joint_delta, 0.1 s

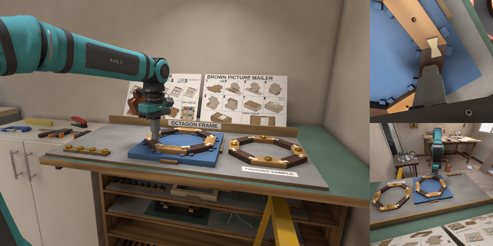R joints 4 -14 113 0 81 -83, 510 -31 81, 0 0 -100, -98 20 0, 0. Base. Camera -138 -460 338, 87 42 -26, 44 -90 1

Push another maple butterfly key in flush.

R530488512497501470500 B500500500
